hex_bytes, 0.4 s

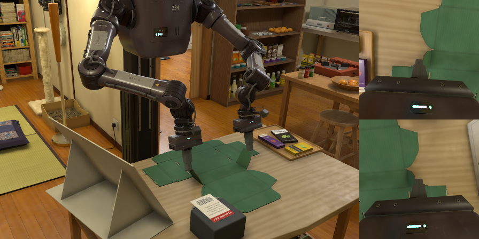R 53 663 1113, 14 97 -22, -84 0 -55, 0. L 298 664 1274, 15 97 -21, -83 1 -55, 0. Base. Camera 1494, 1 40 92, 100 -3 0

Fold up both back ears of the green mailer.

7FC5AC825A07800891FFA7F6A6181F5E87FE771FFF800800800
